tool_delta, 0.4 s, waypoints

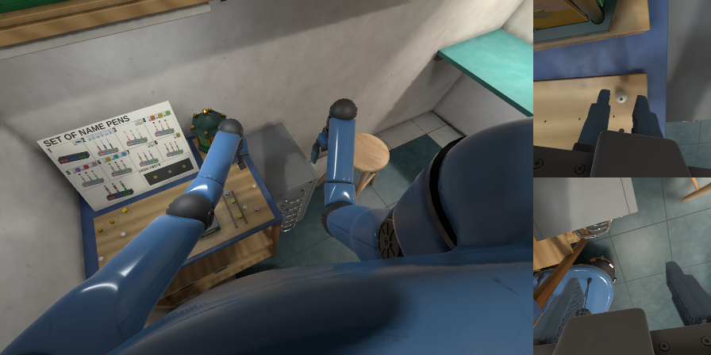R 227 709 505, 0 100 0, 94 0 35, 94. L -122 766 526, -4 98 18, 98 0 20, 28. Base. Camera 828, 0 87 50, 100 0 0

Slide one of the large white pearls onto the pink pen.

R500500515 L497500518 B500500500
